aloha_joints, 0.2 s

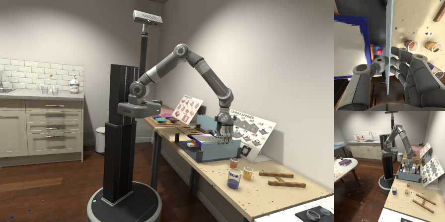R joints -24 40 -15 95 -6 48 31, 661 114 136, 11 -7 -99, 81 -57 13, 0, tips 0 -12 176, 30 10 178, 0 10 178, -30 10 178. Torso joints 810. Base. Camera 937 -1028 516, -51 83 -20, 84 54 10
[-0.423, 0.695, -0.263, 1.652, -0.107, 0.843, 0.534, 0.00, 0.000, -0.012, 0.176, 0.030, 0.010, 0.178, 0.000, 0.010, 0.178, -0.030, 0.010, 0.178, 0.810, 0.000, 0.000, 0.000]

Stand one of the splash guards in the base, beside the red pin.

[-0.421, 0.703, -0.260, 1.655, -0.100, 0.825, 0.538, 0.00, 0.000, 0.009, 0.165, 0.030, -0.002, 0.173, 0.000, -0.002, 0.173, -0.030, 0.000, 0.173, 0.810, 0.000, 0.000, 0.000]
